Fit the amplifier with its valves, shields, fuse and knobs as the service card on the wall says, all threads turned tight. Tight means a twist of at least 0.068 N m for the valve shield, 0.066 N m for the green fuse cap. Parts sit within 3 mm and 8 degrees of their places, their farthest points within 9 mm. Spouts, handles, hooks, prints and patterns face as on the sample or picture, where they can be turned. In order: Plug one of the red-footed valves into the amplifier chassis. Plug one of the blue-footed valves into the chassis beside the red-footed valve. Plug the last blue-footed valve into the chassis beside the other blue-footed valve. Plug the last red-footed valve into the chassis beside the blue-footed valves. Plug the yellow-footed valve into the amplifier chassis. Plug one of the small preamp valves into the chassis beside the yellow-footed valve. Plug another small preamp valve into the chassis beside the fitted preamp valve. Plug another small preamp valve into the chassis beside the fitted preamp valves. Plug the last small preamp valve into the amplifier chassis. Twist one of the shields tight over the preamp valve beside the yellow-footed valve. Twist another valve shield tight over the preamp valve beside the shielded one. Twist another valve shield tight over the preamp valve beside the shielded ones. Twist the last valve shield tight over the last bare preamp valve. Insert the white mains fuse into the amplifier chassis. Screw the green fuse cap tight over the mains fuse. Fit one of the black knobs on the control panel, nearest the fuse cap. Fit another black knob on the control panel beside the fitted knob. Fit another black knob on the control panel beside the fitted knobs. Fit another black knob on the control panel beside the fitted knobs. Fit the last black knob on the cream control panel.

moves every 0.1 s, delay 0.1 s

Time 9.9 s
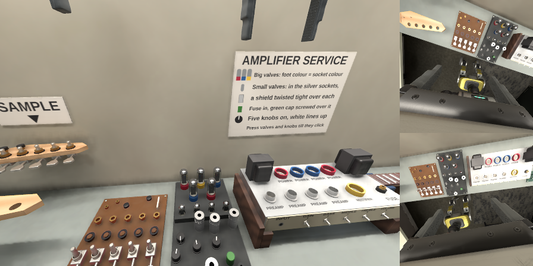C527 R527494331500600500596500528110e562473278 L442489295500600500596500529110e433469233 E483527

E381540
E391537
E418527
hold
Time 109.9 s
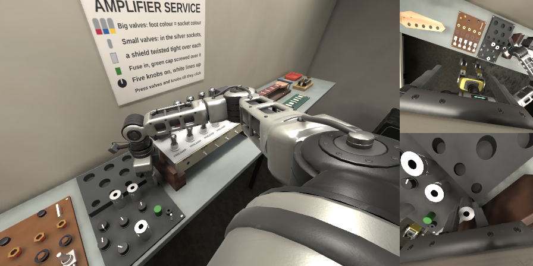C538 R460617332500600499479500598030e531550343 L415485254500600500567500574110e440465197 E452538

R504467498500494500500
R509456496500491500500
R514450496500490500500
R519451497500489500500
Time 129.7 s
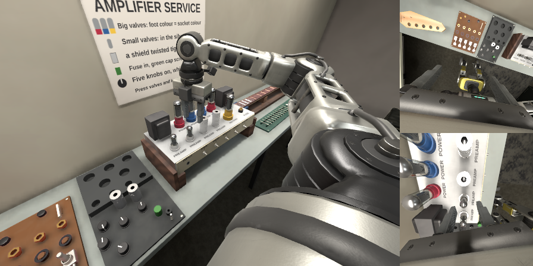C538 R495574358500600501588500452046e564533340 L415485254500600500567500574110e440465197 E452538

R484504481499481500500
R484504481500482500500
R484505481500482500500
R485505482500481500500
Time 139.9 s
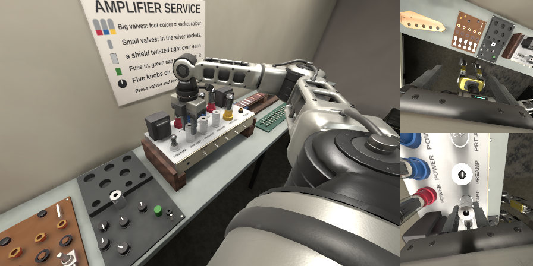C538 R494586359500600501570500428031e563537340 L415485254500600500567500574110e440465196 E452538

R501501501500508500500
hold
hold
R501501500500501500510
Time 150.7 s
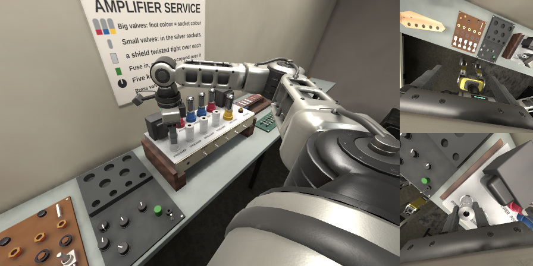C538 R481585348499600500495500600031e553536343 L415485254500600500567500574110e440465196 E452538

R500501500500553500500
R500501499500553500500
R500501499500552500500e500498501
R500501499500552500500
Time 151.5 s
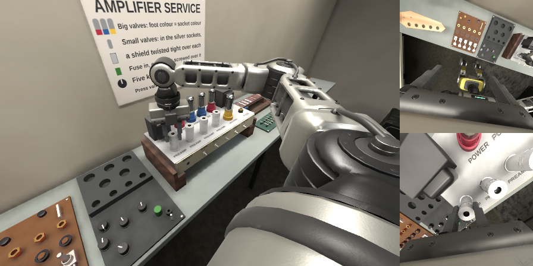C538 R481586347500600501600500505031e553536343 L415485255500600500567500574110e440465196 E452538

R500501499500552500500
R499501500500550500500
R499501500500542500500e500498501
R500501500500531500500
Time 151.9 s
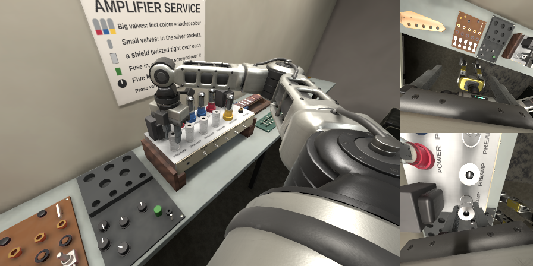C538 R481586347500600501577500436031e552536343 L415485254500600500567500574110e440465196 E452538

R500501500500518500504
hold
hold
R500500501500502500506
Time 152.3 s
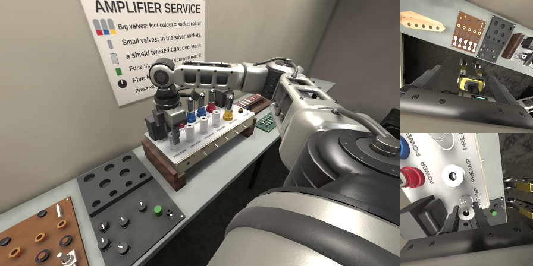C538 R480586347500600501562500422031e552535343 L415485254500600500567500574110e440465196 E452538

hold
hold
R500500501500501500510
hold
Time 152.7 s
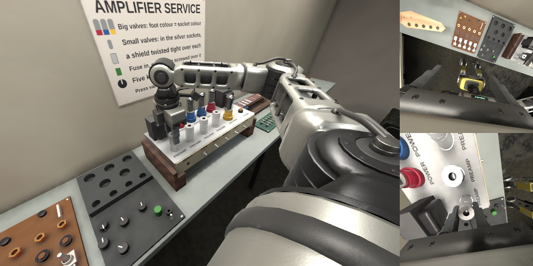C538 R481586347501600500561500421040e552536343 L415485254500600500567500574110e440465196 E452538

hold
R500500499
hold
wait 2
R500493500
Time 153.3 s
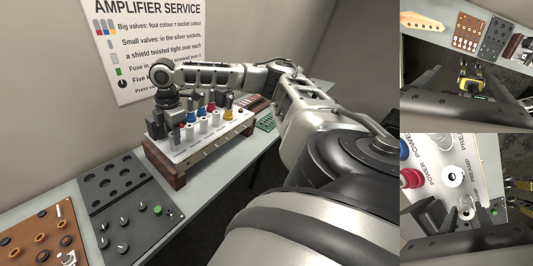C538 R481586347501600500561500421041e552536343 L415485254500600500567500574110e440465196 E452538

R500484500500499500500
R500478500500498500500
R500477497500496500500
R498484487500492500500
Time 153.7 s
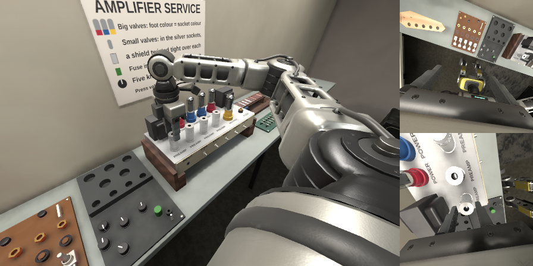C538 R481579347500600500562500422041e552533343 L415485254500600500567500574110e440465196 E452538

R496494476500488500481
R496505469499484500500
R497514466499483500500
R500521466500482500500
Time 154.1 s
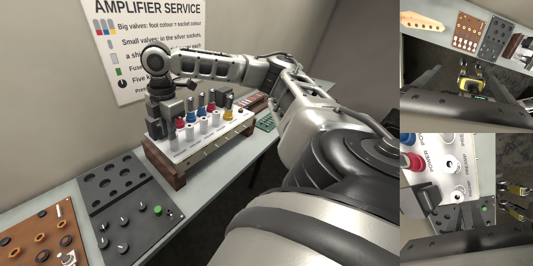C538 R479579335500600500578500438022e550534344 L415485254500600500567500574110e440465196 E452538

R501524468500482500500e497506501
R502526470500483500500e496505501
R502527471499483500500
R503528471499482500500
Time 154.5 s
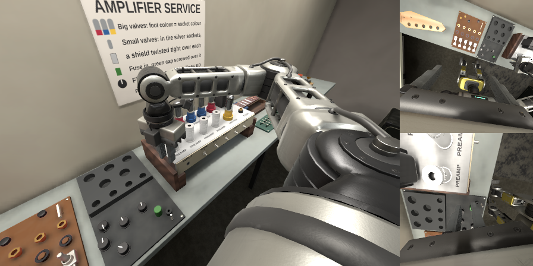C538 R480588323500600501591500458022e548536344 L415485254500600500567500574110e440465197 E452538

R503528472500482500500
R503528472500483500500
R503529473499483500500
R502530475499482500500
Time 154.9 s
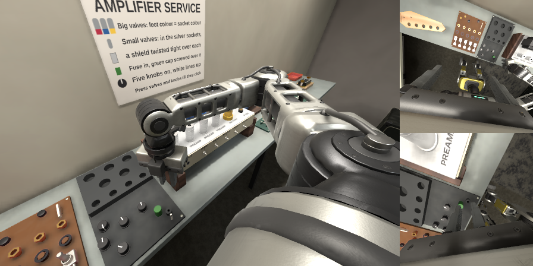C538 R481601310500600500599500483022e544542344 L415485254500600500567500574110e440465197 E452538

R502530478500483500500
R502525485500487500500
R501519492500491501500
R500510498500495501500
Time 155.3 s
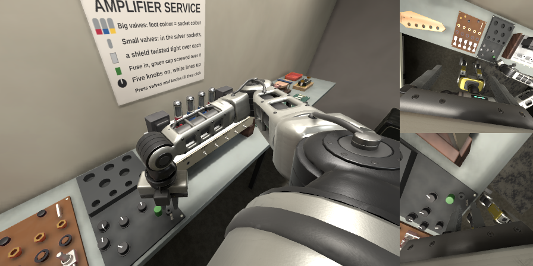C538 R482612302500600500600500506022e540548343 L415485254500600500567500574110e440465197 E452538

hold
R500500500
R500500500
R500501500
R499508500e497500500
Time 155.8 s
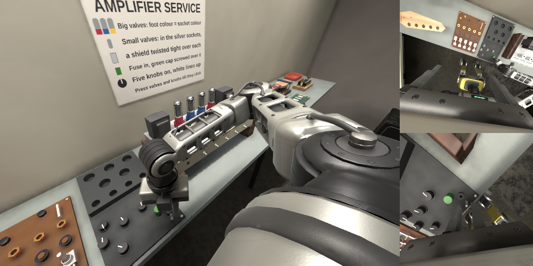C538 R482614302500600500600500509022e540548343 L415485254500600500567500574110e440465197 E452538

R499514500500501499500
R500514500
R501511500
R500506500
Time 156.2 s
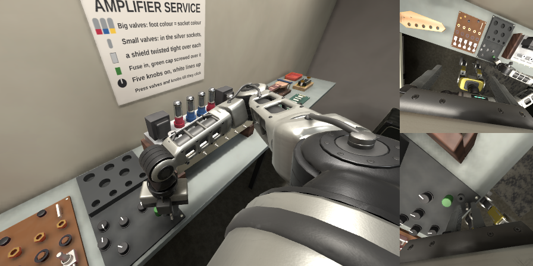C538 R481619302501600500600499508022e539550343 L415485254500600500567500574110e440465197 E452538

R500502500
hold
R500500500500500500478
hold
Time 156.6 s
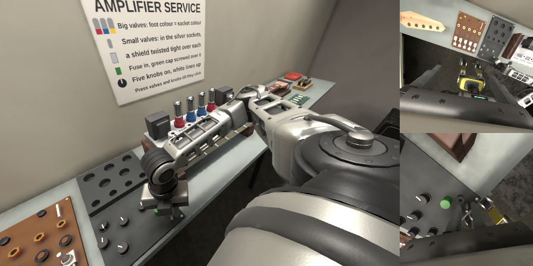C538 R481620302501600500600499508012e539550343 L415485254500600500567500574110e440465197 E452538

hold
hold
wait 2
R500492499500498500500
R500483501500495500500
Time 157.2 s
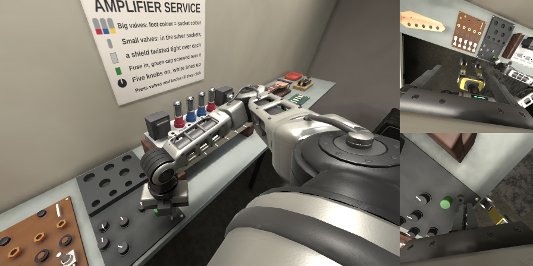C538 R481619302500600500600500509005e539550343 L415485254500600500567500574110e440465197 E452538

R506477508500490500500
R513475517500485500500
R519478525500482500500
R522483529500481500500
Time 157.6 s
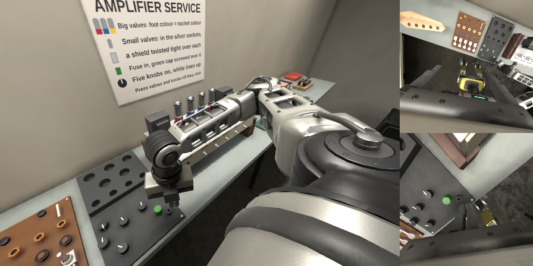C538 R486609308500600500596500529005e549543343 L415485254500600500567500574110e440465197 E452538

R523486531500481500500
R523488532500481500500
R524489532500481499500
R524489531500481500500
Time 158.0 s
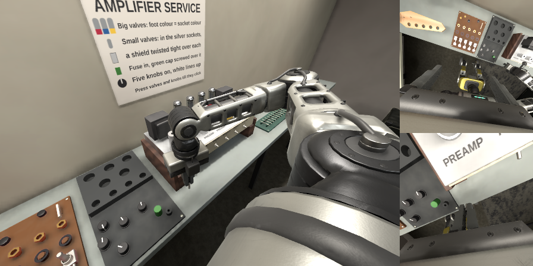C538 R498603324500600500582500558005e566539339 L415485254500600500567500574110e440465197 E452538

R523490532500481500500
R523490532501481500500
R524490532501481500500
R524489532500481499500
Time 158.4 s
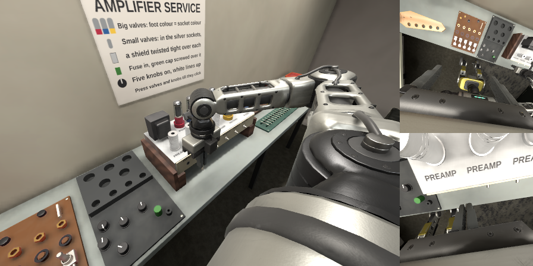C538 R507599336500600500565500576005e579537332 L415485254500600500567500574110e440465197 E452538

R524489532500481499500
R523490532500481500500
R524490531500481500500
R524489532501481500500
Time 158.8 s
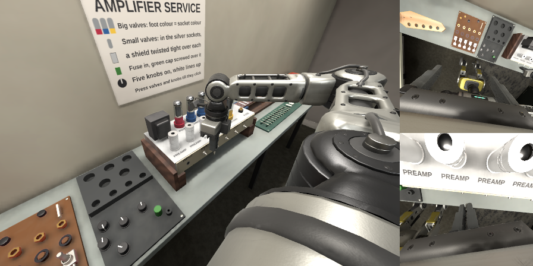C538 R517594350500600499541501591005e586535327 L415485254500600500567500574110e440465197 E452538

R523490532501481500500
R523490532500481499500
R523490532500481499500
R524489532500481500500
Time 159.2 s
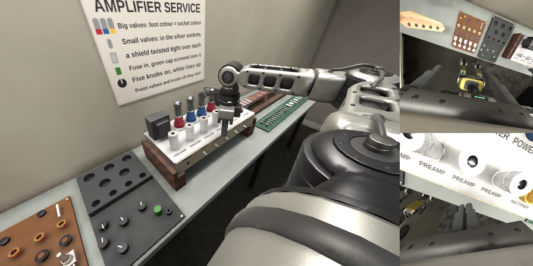C538 R528590364500600499514501599005e588535325 L415485254500600500567500574110e440465197 E452538

R524489532501481500500
R523490532501481500500
R522490533501481500500
R521490533500481500500
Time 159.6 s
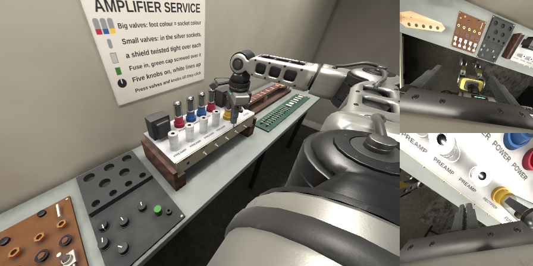C538 R538585378500600500486500599005e588535326 L415485254500600500567500574110e440465197 E452538

R520489534500481499500
R519490535501481499500
R515490537501481500500
R513492538501481500500e475496517 Le500500500
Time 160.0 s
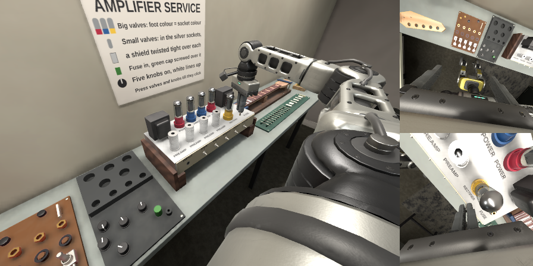C538 R546580393500600500459500591005e581535331 L415485254500600500567500574110e440465197 E452538

R511494539501481500500
R511497538501481499500
R508505528501485499500
R505510518501489499500
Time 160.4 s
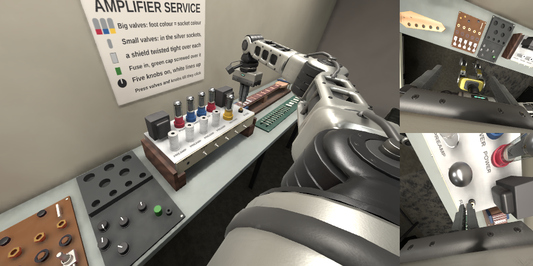C538 R551580408500600500437500578005e568533338 L415485254500600500567500574110e440465196 E452538

R503509509
R501506503500498500500
hold
hold
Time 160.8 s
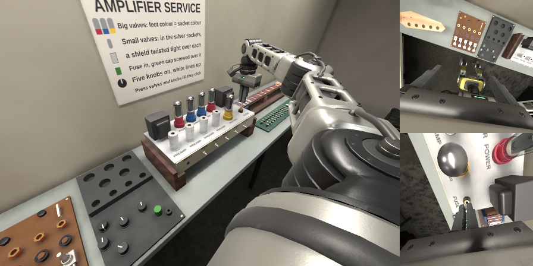C538 R551583410500600500433500574005e565533339 L415485254500600500567500574110e440465197 E452538

hold
R499503500
R499506500
R499507500
R500506500
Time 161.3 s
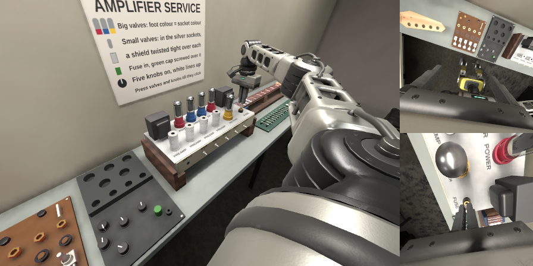C538 R551584410500600500433500574005e565534339 L415485254500600500567500574110e440465197 E452538

R500504500
R500501500501500500500
hold
hold
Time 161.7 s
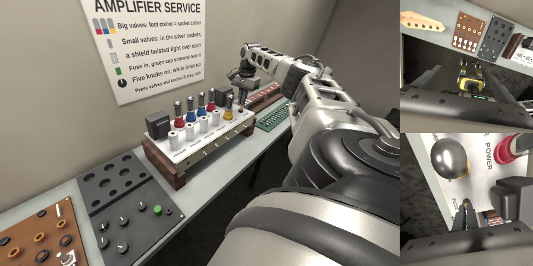C538 R551585410500600501433500574005e566534339 L415485254500600500567500574110e440465197 E452538

R499505500
R500511500
R500510500
R500506500
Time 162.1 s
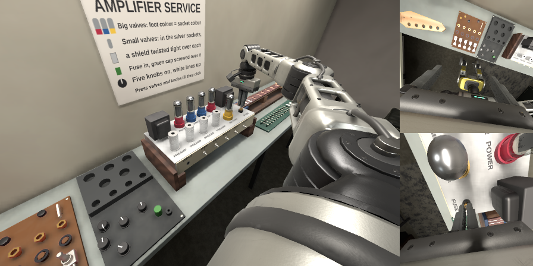C538 R551588410500600501433500574005e566535339 L415485254500600500567500574110e440465197 E452538

hold
R500501500
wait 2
R500500500500500500510
hold
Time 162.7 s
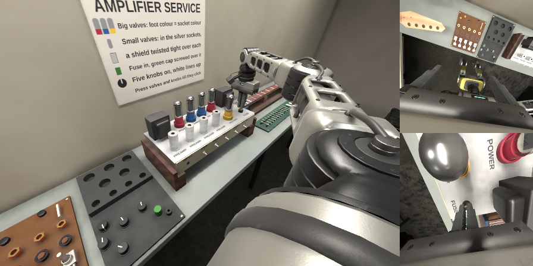C538 R551589410500600501433500574005e566536339 L415485254500600500567500574110e440465197 E452538

hold
hold
hold
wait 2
R500493500
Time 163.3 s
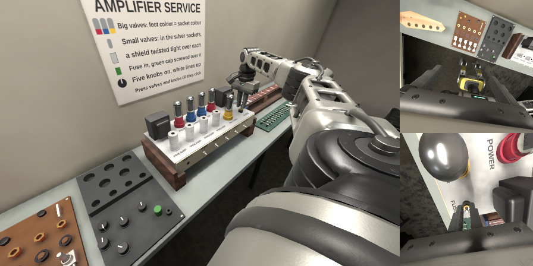C538 R551589410500600501433500574015e566536339 L415485254500600500567500574110e440465197 E452538

R500485499
R500480495500501500500
R499480489500502500522
R498488476500503500500
